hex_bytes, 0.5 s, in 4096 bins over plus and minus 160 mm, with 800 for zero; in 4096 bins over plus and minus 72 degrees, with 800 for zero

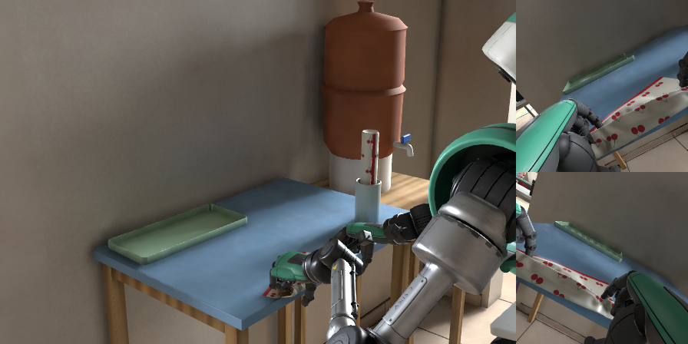R 181 660 1345, -42 90 9, -69 -39 61, 37, tips 15 11 124, 15 83 125, 6 44 74, -10 40 66, -21 39 60. L 63 661 1230, -9 92 39, 70 34 -63, 38, tips 15 -10 124, 15 -83 125, 7 -43 74, -10 -41 66, -21 -40 59. Base. Camera 665, 0 31 95, 100 1 0

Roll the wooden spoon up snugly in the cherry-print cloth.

80983D8177108067CEBC37FF83780080079F8008008008008008008008008008008017A380381D801807DB3801766801800894802800800800800800800800800800800800800
